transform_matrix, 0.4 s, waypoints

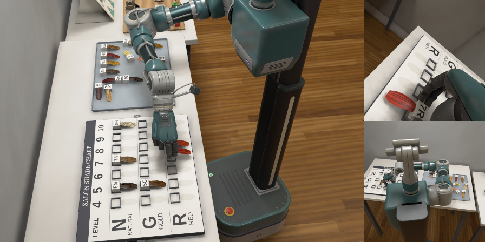R 423 186 60, 0 0 -100, 24 97 0, 23, tips 15 27 124, 24 65 125, 6 65 125, -10 43 56, -22 42 51. Base. Camera 669 978 1070, -23 -65 -73, -94 34 0
matrix: -0.970 0.243 -0.003 0.423 0.243 0.970 0.002 0.186 0.003 0.001 -1.000 0.060; gripper: 0.023; thumb: 0.015 0.027 0.124; index: 0.024 0.065 0.125; middle: 0.006 0.065 0.125; ring: -0.010 0.043 0.056; little: -0.022 0.042 0.051
base: 0.000 0.000 0.000

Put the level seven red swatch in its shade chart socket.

matrix: -0.974 0.227 -0.020 0.423 0.227 0.974 0.008 0.187 0.021 0.004 -1.000 0.045; gripper: 0.009; thumb: 0.016 0.040 0.121; index: 0.023 0.059 0.124; middle: 0.006 0.059 0.123; ring: -0.010 0.042 0.056
